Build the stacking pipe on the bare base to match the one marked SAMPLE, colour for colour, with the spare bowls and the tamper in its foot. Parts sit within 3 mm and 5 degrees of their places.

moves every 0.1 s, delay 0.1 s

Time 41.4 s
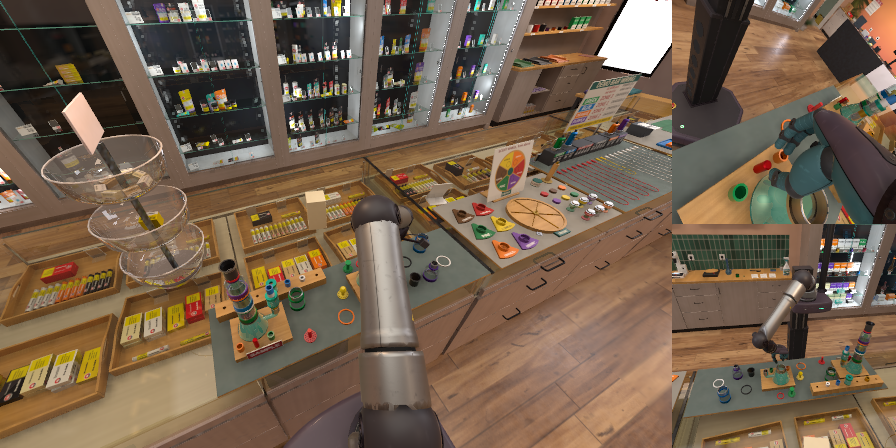C542 R536695391498600498441497419026t515527624i524567625m506567625r490540565l479539559e519592354

hold
Rt499496501i499505502m499496498
Rt499484502i497518503m499484486
Rt500471501i496528501m499476467
Rt501468499i493531497m500481456
Rt501475496i494522495m501493465
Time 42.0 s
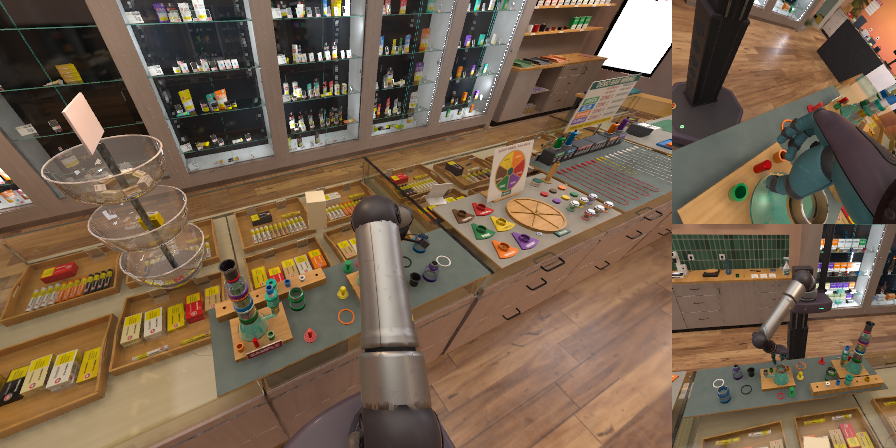C542 R536695391498600498441497419040t514513627i522584628m505551611r490540565l479539559e519592354

R500499498
Rm501501493
Ri499503499m500500498
hold
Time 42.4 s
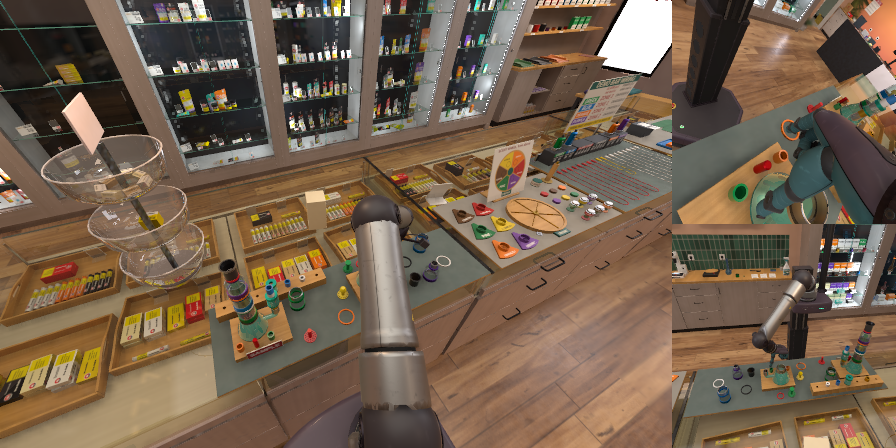C542 R536695391498600498441497419070t515489623i516602625m506544575r490540565l479539559e519592354

hold
R502494501500503500500t500515502i500489501
R506488504500507500500t500517499
R511481508500513500500t500517496i500487500
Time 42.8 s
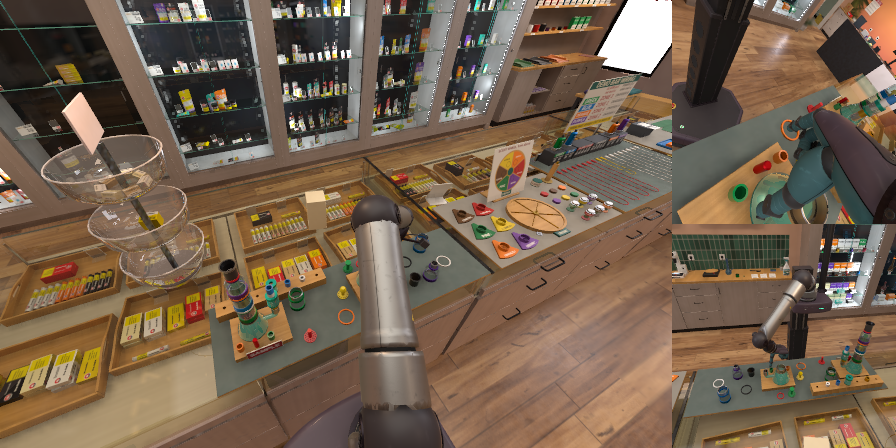C542 R536695391498600498441497419068t515490623i515603625m506544575r490540565l479539559e519592354

R515477510500517500500t500510494i500490493
R516476513501520500500t500504502i500494501m500500499
R518476514501522500500t500499501i500499498m500499500
R517478515501523500500t500501497i500499497
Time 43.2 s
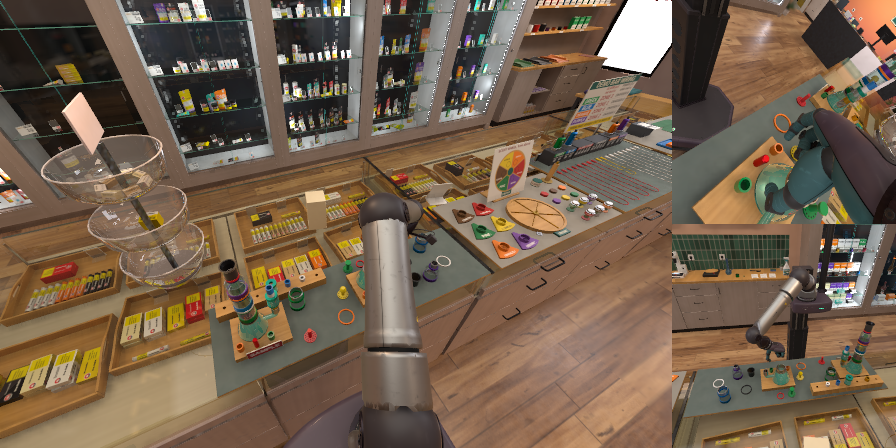C542 R540688394498600498428497431042t515508620i515586622m506544574r490540565l479539559e523590353

R518481515500524500500t500505495i500496497m500500499e521496496
R517484516500524500500t500509496i500493499m500500497r500501498l500500498e521498497
R517487517500523500500t500500499i500501500m500501500r500500501l501500500e520500497
R517490517501523499500t500501500i500498499m500500499r500501500
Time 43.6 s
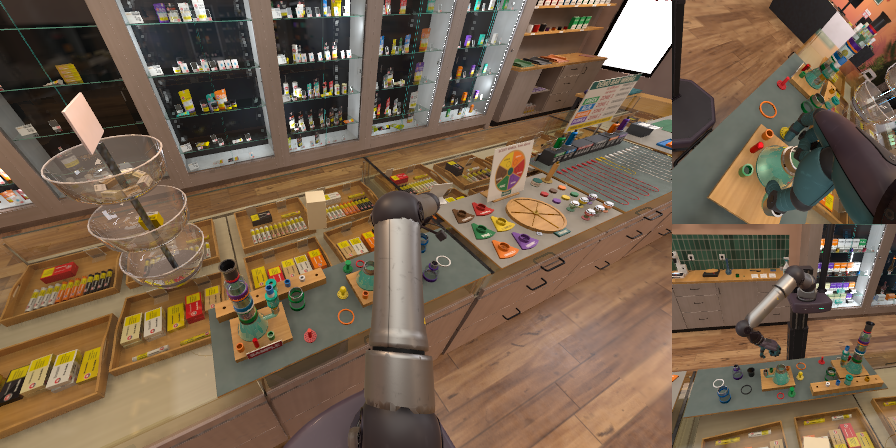C542 R546682400497600499412497452036t515512618i515583621m506544573r490540565l479539559e530588352

R516493518501523499500t500496500i500504500m500500502r500500501l500500501
R516496518501523499500t500502500i500498500m500500499r500500499l500500499
R516498518500524500500t500505499i500494500m500500497r500500497l500500497
R516501518500524500500t500507499i500492499
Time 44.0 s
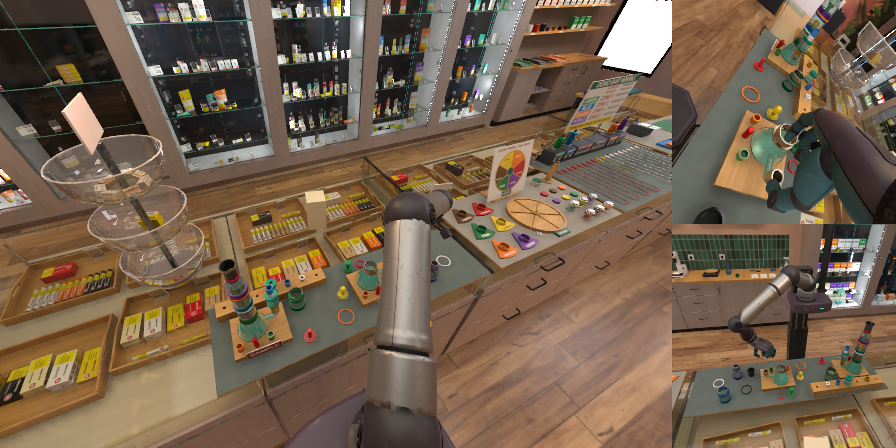C542 R552679406498600500403498477038t515511618i515584621m506544573r490540565l479539559e535589351

R515504518500524500500m500500497r500500497l501501497
R514506518501523500500m500500497r500500497l501501498
R513508518501523500500m500500497l501501498
R513510517501523499500m500500497r500500497l500500498
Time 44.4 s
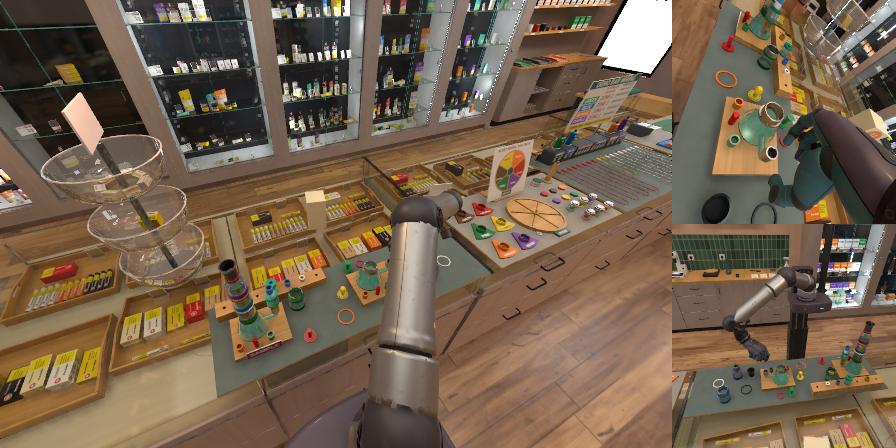C542 R557680413498600500400498504027t515518617i515576620m506544569r490540562l479540555e539591351

R512512517500523499500m500500497l500500498
R511513516500523499500t499495496i500504491m500500506r500500502l500499502
R511514516501523500500t502491499i500509497m500499507
R511516516501523500500t502492500m500500507r500500503
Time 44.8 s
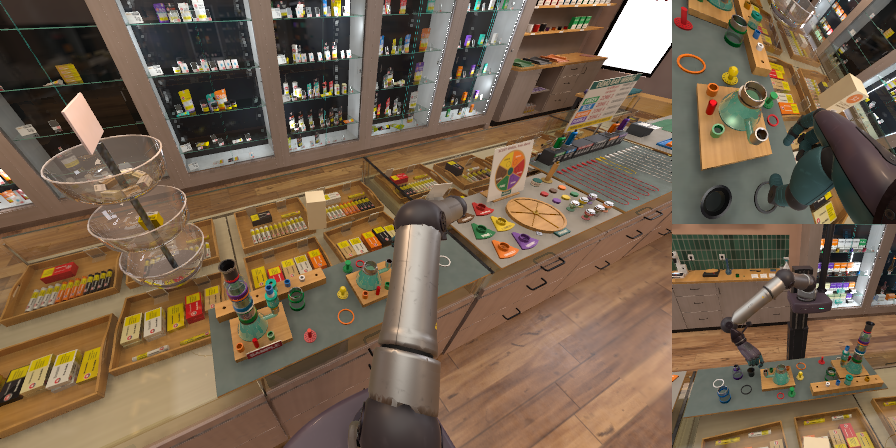C542 R561684419499600500405499530027t515518616i515576618m506544567r490540559l479540554e541594352

R511518515501524499500t502495502r500500502l500500502
R511519515500524499500t501498501i500501501r500500502l500500502
R510520515500524499500t499499500m500500501r500500502
R510523515500523499500t498500500r500500502l500500502
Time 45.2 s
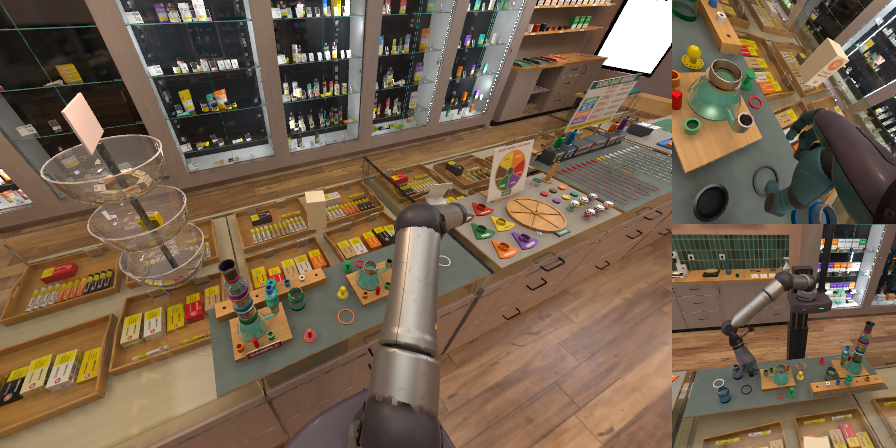C542 R565690425499600500416499555040t517509616i515585617m506544574r490540563l479539557e541597353

R509526514500523500500r500500502
R508528513501522499500e501514504
R507529511501521499500e501514504
R504525507501517499500
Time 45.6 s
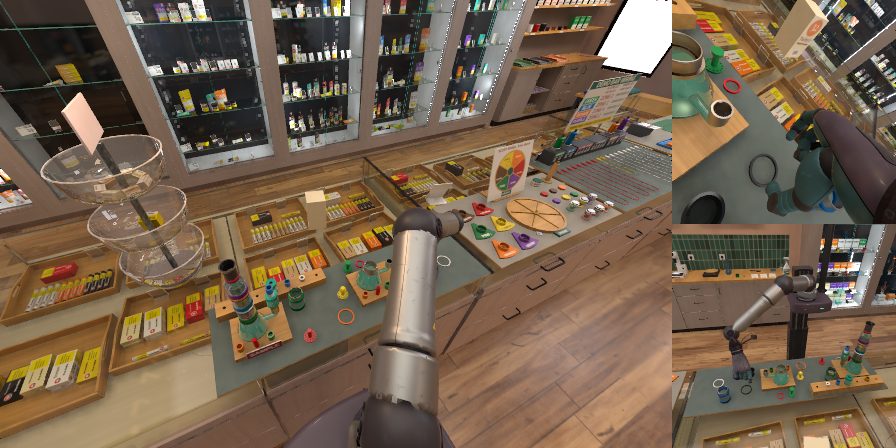C542 R568699430499600500434500575040t515509616i515585617m506543574r490540565l478539559e541601354

R502520503500512500500
R500512501
hold
hold
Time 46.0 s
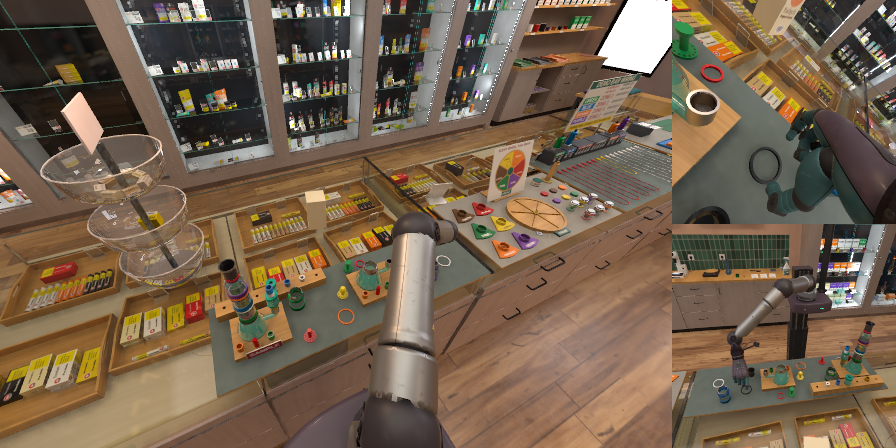C542 R569706432500600500446500584040t515509616i515585617m506543574r490540566l478539559e541604355

hold
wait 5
R499504500501501500500
R500511500
R500518501
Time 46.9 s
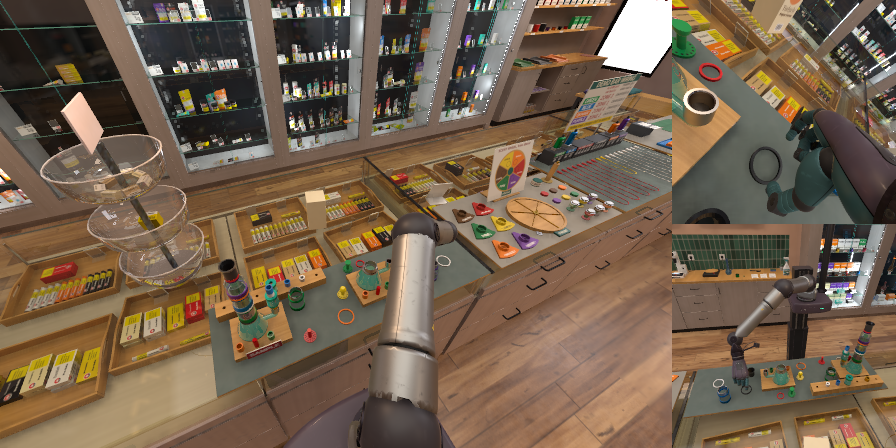C542 R569707433500600500447500585040t515509616i515585617m506543574r490540566l478539559e541605355

R501522500
R500522500
R500520499
R500515499
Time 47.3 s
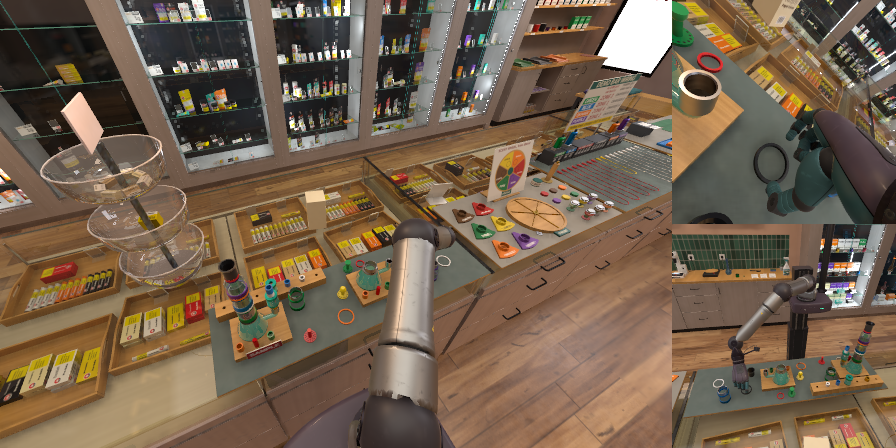C542 R570713433500600500447500585040t515509616i515585617m506543574r490540566l478539559e543610356

R500511499t500502496i500495493
R499508499t500504493
R499507499t500504493i500496493
R499505499t501504494i501496496
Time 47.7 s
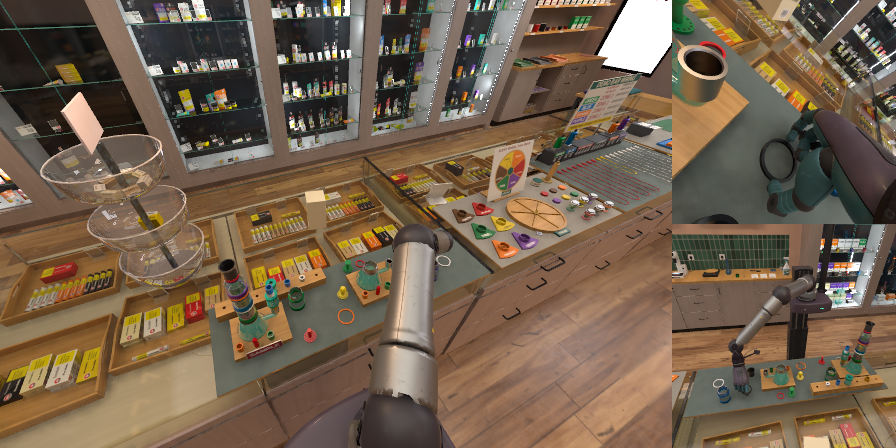C542 R570718433500600500447500585035t515512613i515580612m506543574r490540566l478539559e543614356

R500503499t501504496i501496497
Rt500499501i500499499
R499502498t499503500i500497500m500500499
Rt499504500i500494500m500500497r500500497l501500498
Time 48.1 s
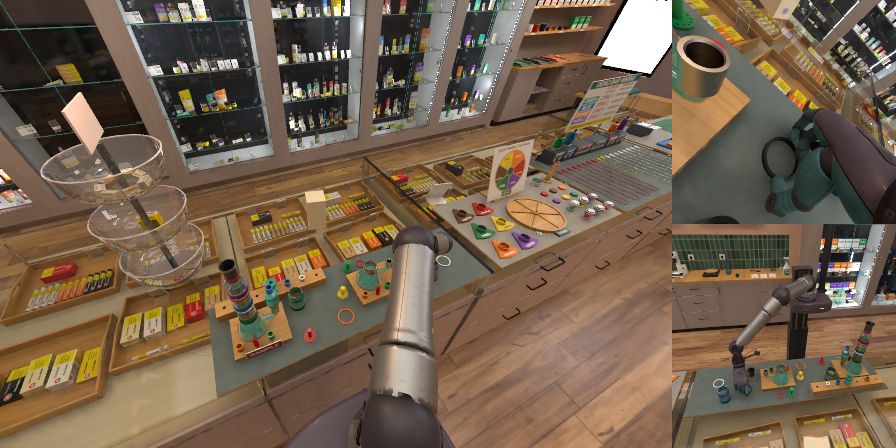C542 R570719434500600501447499585032t516514608i516580608m506543574r490540566l478539559e544615356

Rt500505499i501495500
Rm500500497l501500497
Rm500500497r500500497
Rm500500497l500500498
hold
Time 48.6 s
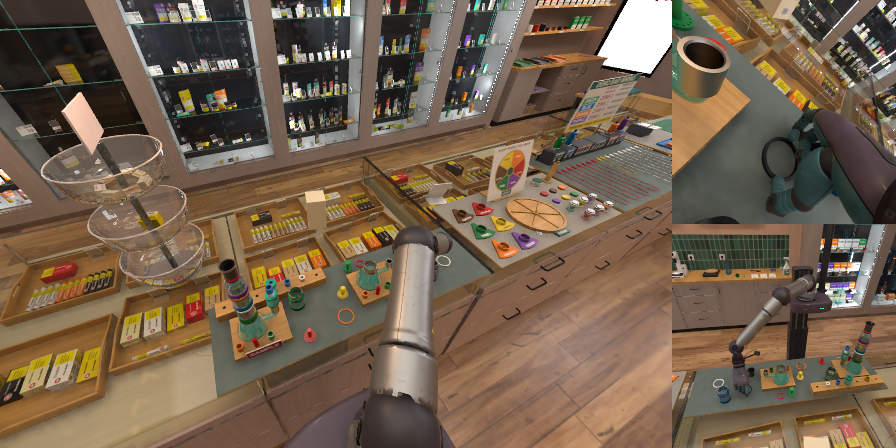C542 R570719434500600501448499585032t516514608i516580609m506543571r490540562l479539556e544615356

Rm500500497r500501498l500501498
hold
hold
R499494498m500501499r499501499l500501499
R498485498499498499500
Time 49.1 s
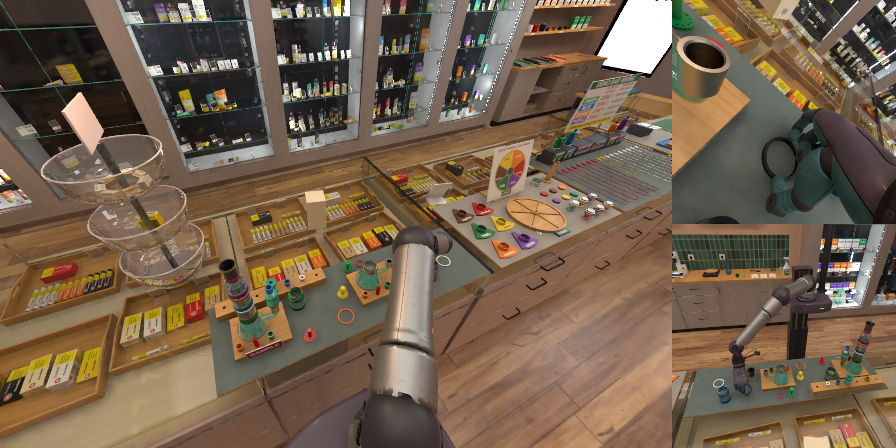C542 R570719434500600501448499585032t516514608i516580609m506544567r491541560l479540554e544615356

R493471497500495499500
R486457496500492499500t500505499i501494498m500500498r500501498l500500499
R477449493500488500500
R470446490499486500500m500500498r500501498l500501498
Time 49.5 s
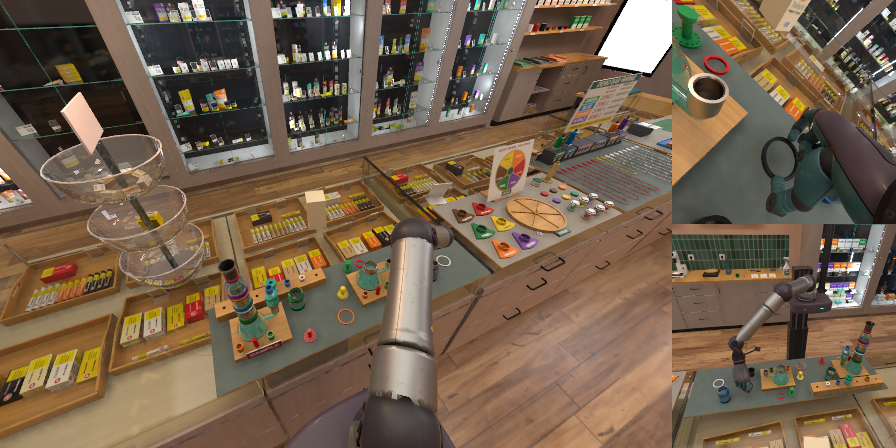C542 R567710433501600501443500582032t516515608i516580609m506544565r490542558l478541553e541609356

R465447485499484500500e481455492
R462450479499483500500
R458459471499482500500
R454469464499482500500
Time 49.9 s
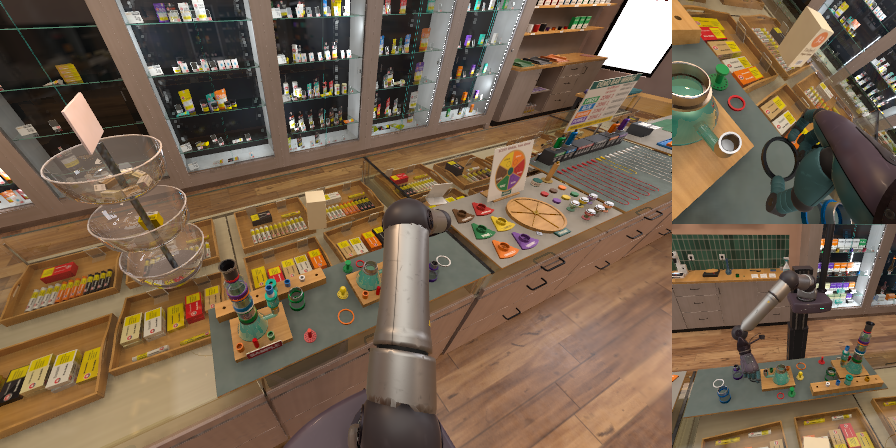C542 R556693428501600500429500570032t516515608i516580609m506544564r490542557l478542551e535594353

R451480459499483500500m500501499r500501499
R450487457499484501500
R451495458499486501500
R456502461499488501500
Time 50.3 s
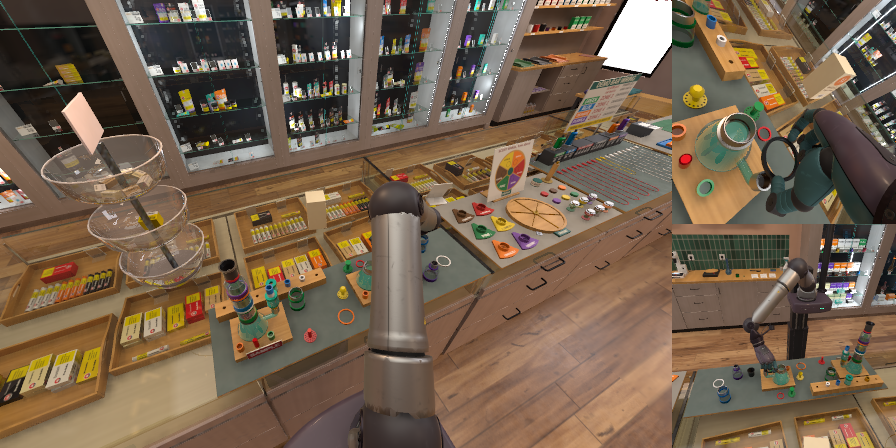C542 R540687416501600500417501556033t516515608i516580609m506545563r490543556l478542551e526581348

R466508470499492500500
R478510480499495500500
R489508490
hold
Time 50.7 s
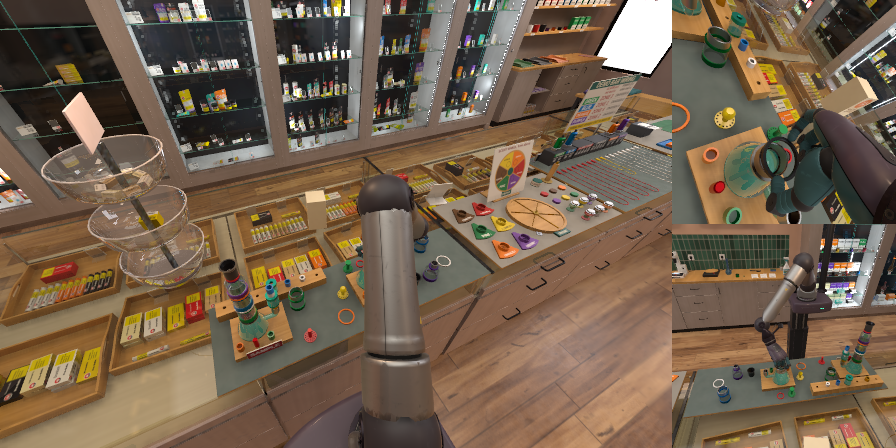C542 R530689406501600500412501548033t516515608i516580609m506545563r490543556l478542551e520575345

hold
hold
hold
R501499499502500498500
R502500499504500496500
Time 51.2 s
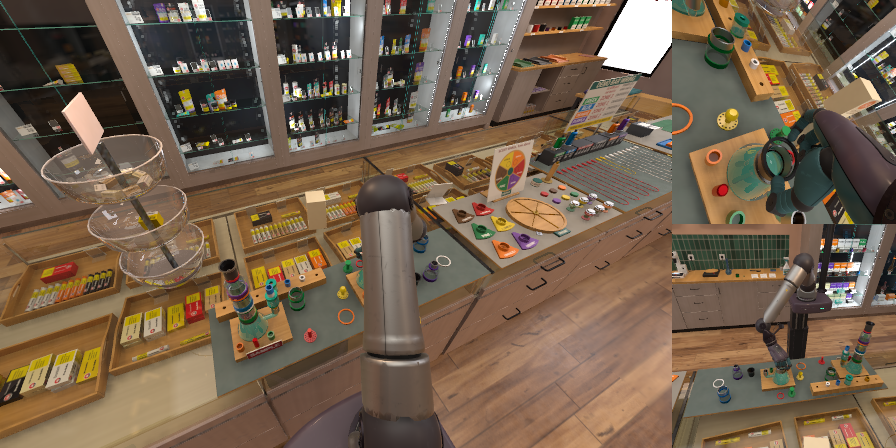C542 R529690406501600499412501547033t516515608i516580609m506545563r490543556l478542551e520575346

R501501499
R501504499502500497500
R500505499
R500506499
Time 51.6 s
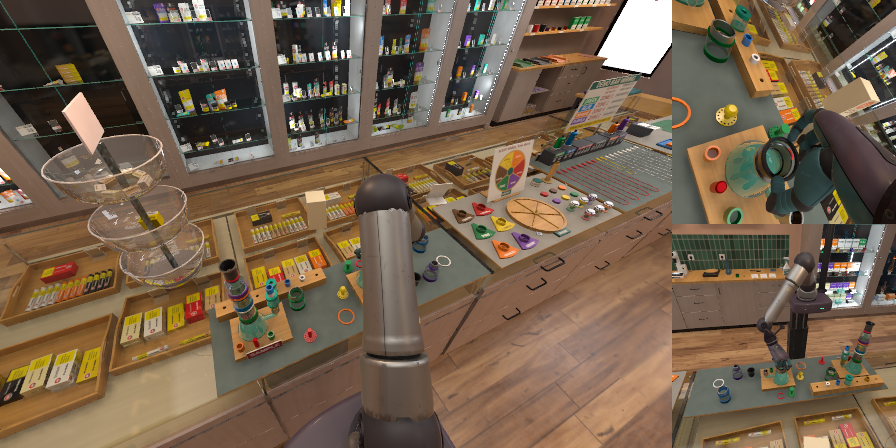C542 R530691406504600503412503547033t516515608i516580609m506545563r490543556l478542551e519575345

R500507499
R500508499
R501509499
R500509499
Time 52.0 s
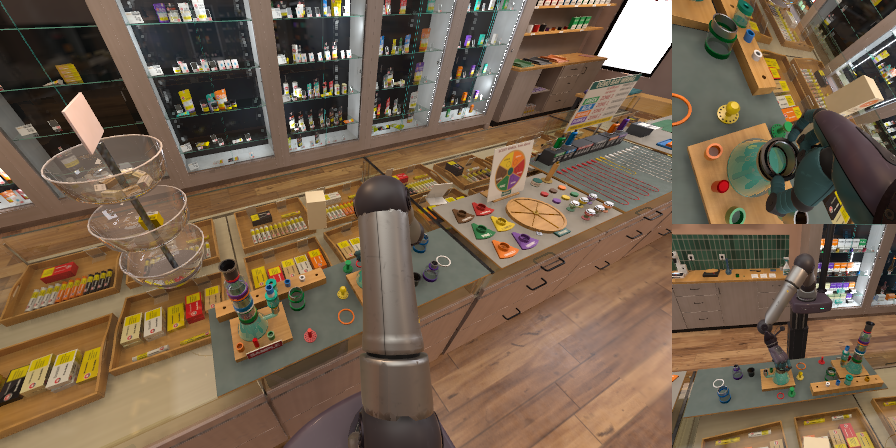C542 R530693406505600502412503547033t516515608i516580608m506545563r490543556l478542551e519576346

R500509499
R500509499
hold
Rt500505500i500495501
Rm500499501r500499501l501499501
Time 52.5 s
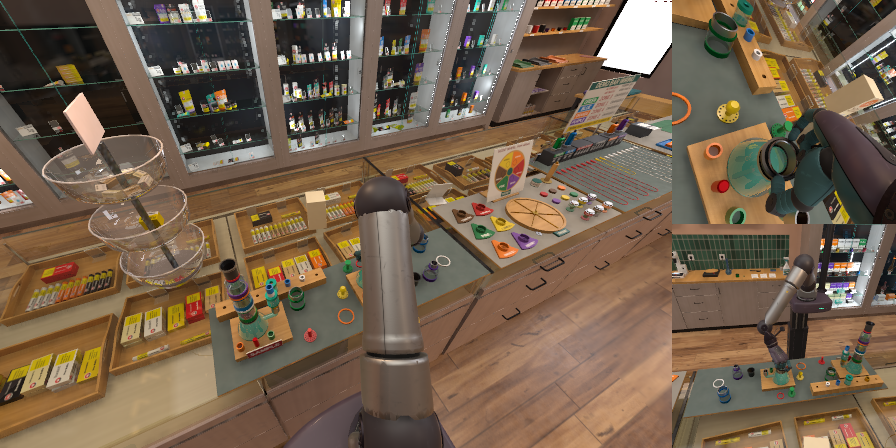C541 R530694407505600503412503547033t516515607i516580607m506545563r490543557l478542552e519577347

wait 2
R500503499m500500502r500500501l500500501
R500499499499500500500
R500496500495500503500
R501494500491500507500
R502492501487500509500
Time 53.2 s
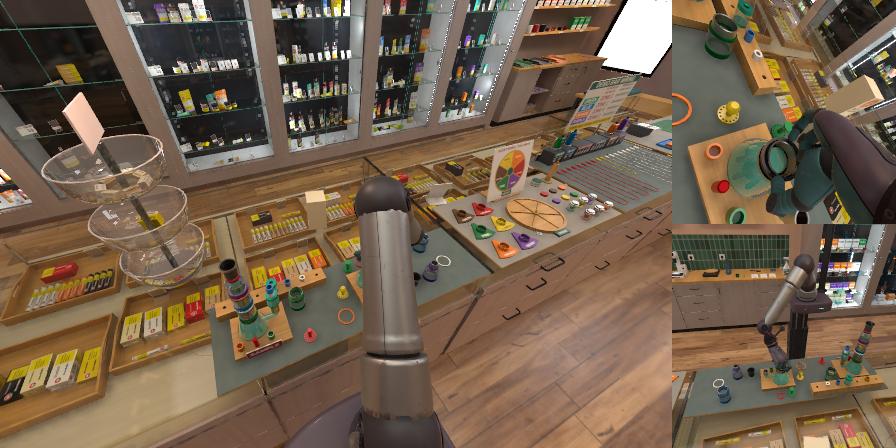C542 R529693406504600502412503547033t516514608i516579608m506545565r490542558l478541553e519577347

R502491500486500510500t500506499i500495499m500500499r500500499l500500499
R502492500487500509500
R502494499490500507500i501494499m500500498r500501498
hold
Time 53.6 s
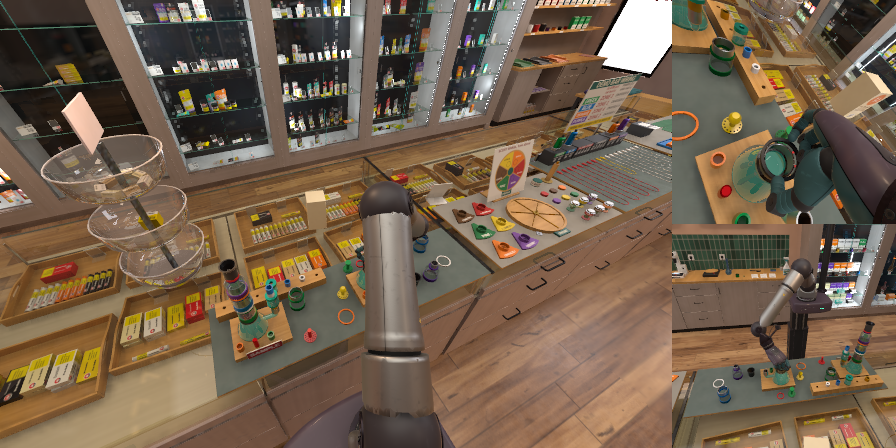C542 R529691406493599487412500547033t516515608i516579609m506545565r490542557l478541552e522581349

R500498499497500502500
R500499499
hold
hold
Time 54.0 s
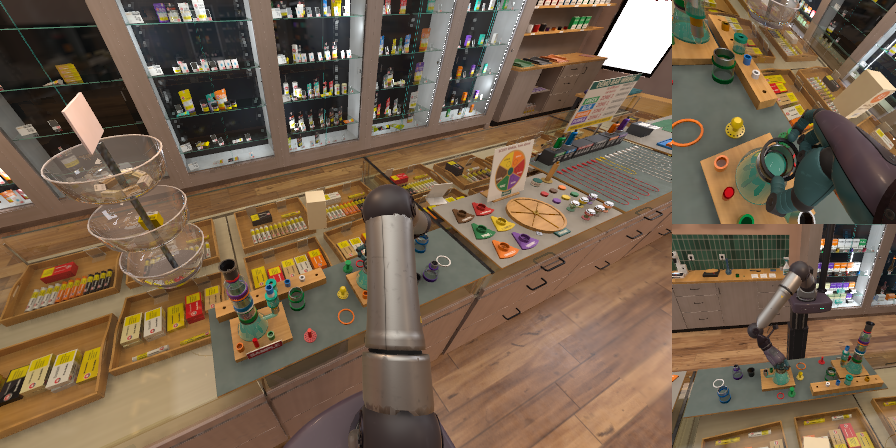C542 R530690406490598482412500547033t516515608i516579609m506545564r490543556l478541552e523584350

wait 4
R500500499501500499500e503498499
R500500499501500498500e501498499
R500501499
R500502499
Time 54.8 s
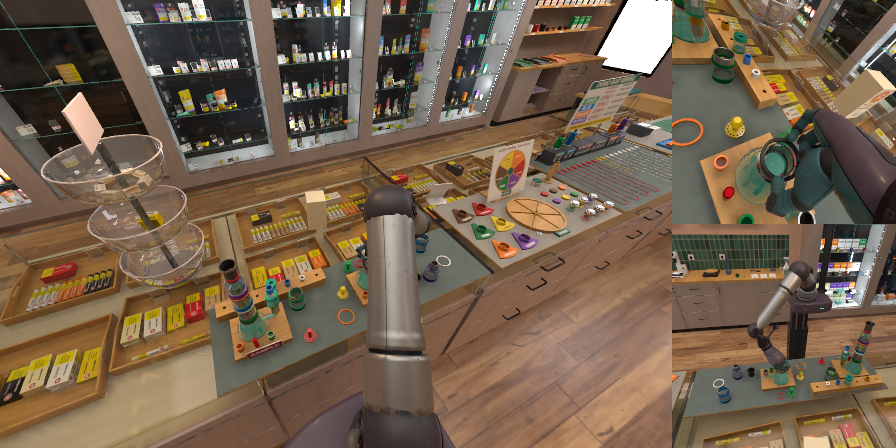C542 R530690406490598482412500547033t516515608i516579609m506545563r490543556l478541552e524583350

R500504499
R500505499
R500507499
R500508498
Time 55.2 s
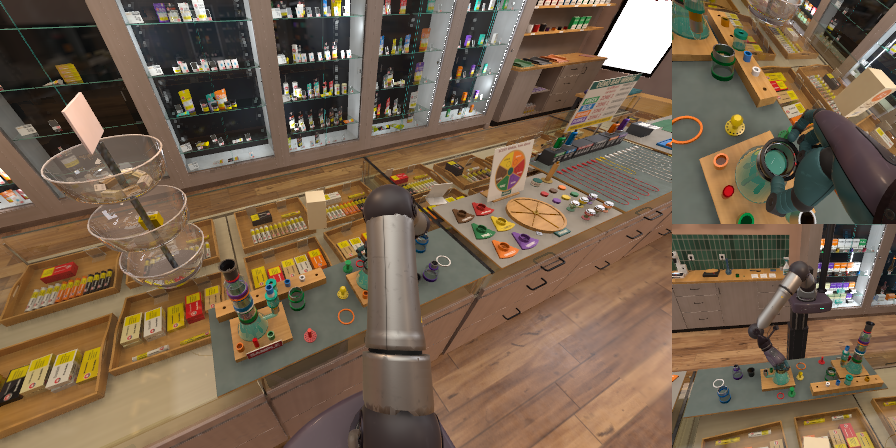C542 R530691406491598482412501547033t516515608i516579609m506545563r490543556l478541552e524584350

R500509498
R500509498
R500507499
R500505499
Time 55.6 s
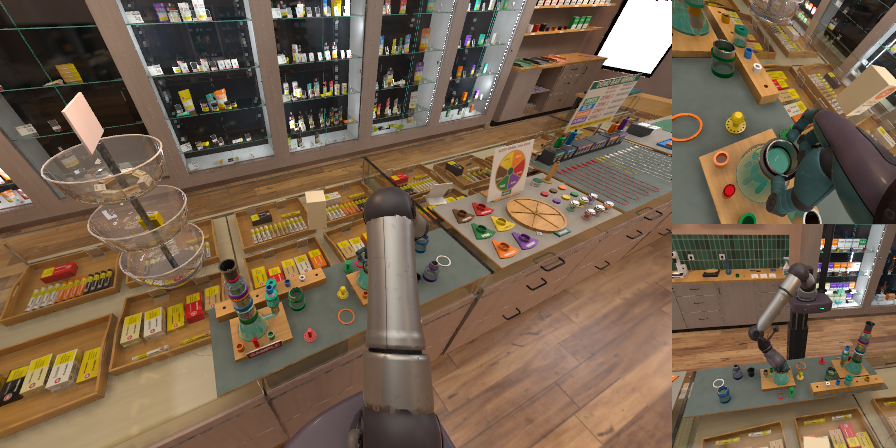C542 R530694406491598482412501547032t515515608i516579609m506545563r490543556l478541552e524585351

hold
hold
hold
Rt500504500i500495499m500500499l500501499
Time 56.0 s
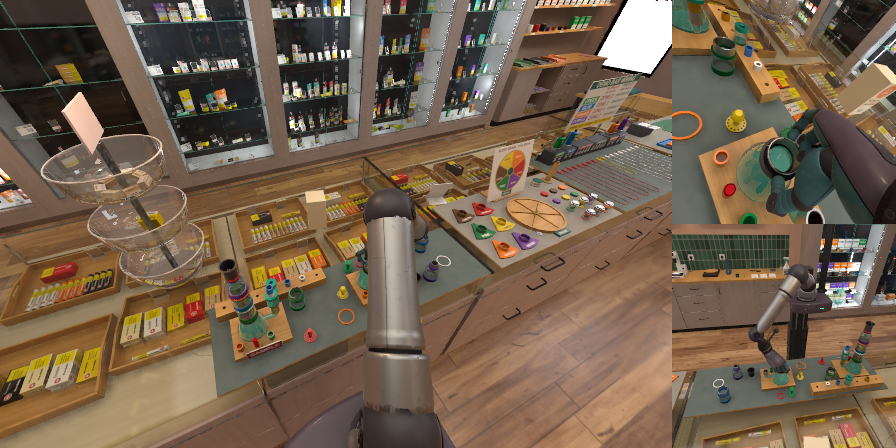C542 R530696406491598482412501547032t515515608i516579609m506545563r490543556l478541552e524586351

Rt500501500i500498500m500500499l500501500
Rt500499502i500501502m500500501l500500501
Rt500497504i500504505m500500501l500499501
Ri500504506
hold
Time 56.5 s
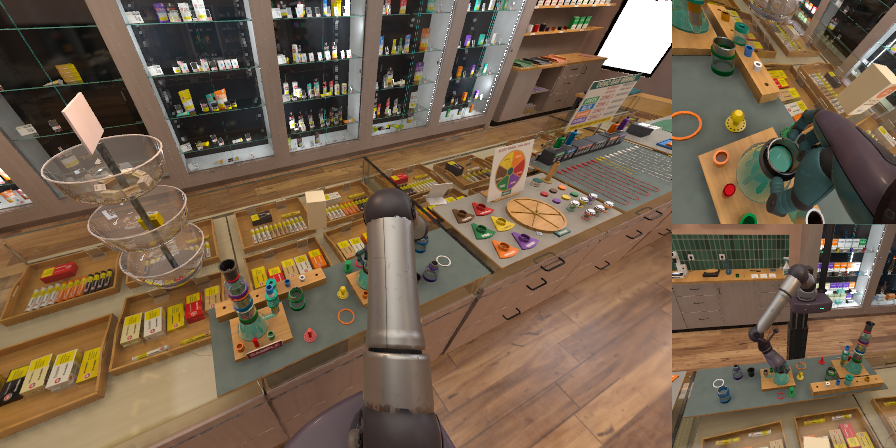C542 R530696406491598482412501547035t515513611i515582612m506545564r490543556l478541552e524586351

R500498499t500499502
R500493499t500499502m500499502r500499502l501500501
R500487499m500499504r500498504
R500479498r500498503l501500502
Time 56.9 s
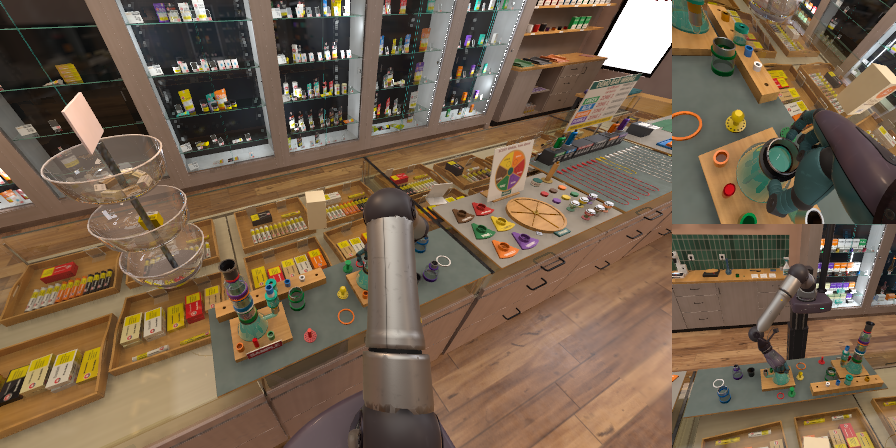C542 R530695406491598482412501547038t515511614i515583615m506544565r490542557l478541552e524586351

R500473498m500500505r500498503l500500503
R500473498m500500505r500498503l501498505
R500476498m500500505r500498503
R500485499m500500504r500500502l500500502
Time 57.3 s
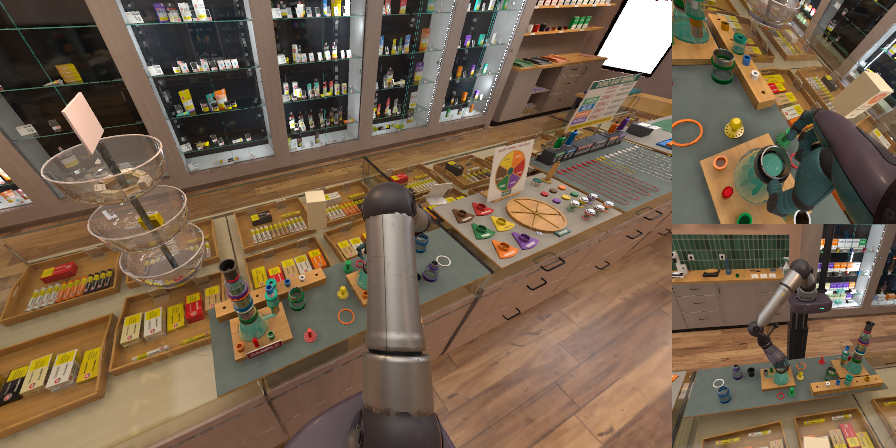C542 R530687406491598482412501547038t515511614i515583615m506543571r490540561l478540557e523582349

Rr500500502l500500502
Rr500500502
Rr500500502
hold
Rr500501501
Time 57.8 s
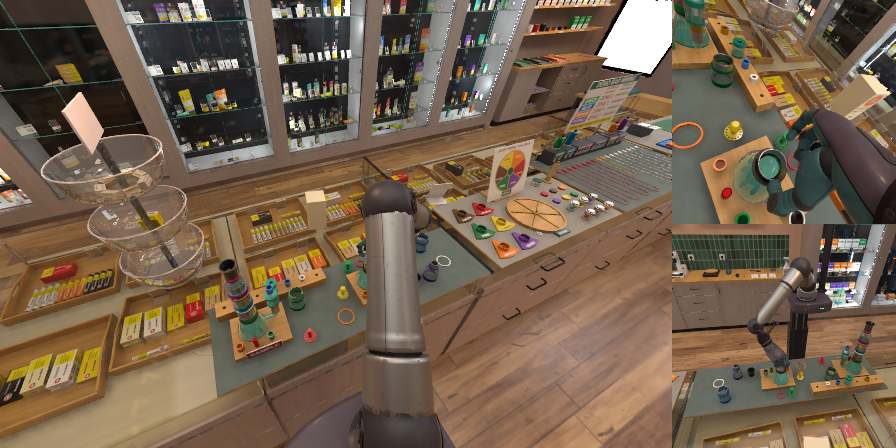C542 R530684406491598482412501547038t515511614i515583615m506543574r490539565l479539559e523580348

Rt500499500i500501501m500500501
Rt501495505i501506506m499501512
Rt503487508i504515509m499510532
Rt499481508i506519507m499539547r500500501
Rt497484504i506515503m501559538
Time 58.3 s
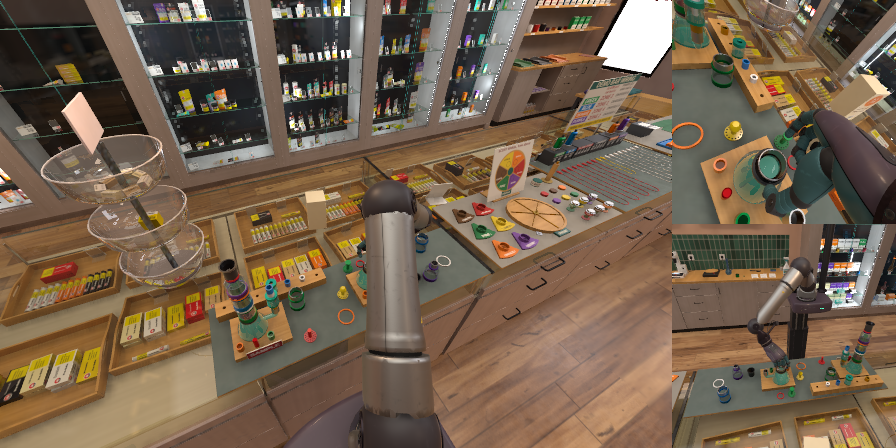C542 R530684406491598482412501547054t517502621i517595623m505547596r490540565l479539559e523580348

Rt500490501i505507500m501546519
Rt500496500i503502500m501527502
Rt501498500m501512500
hold
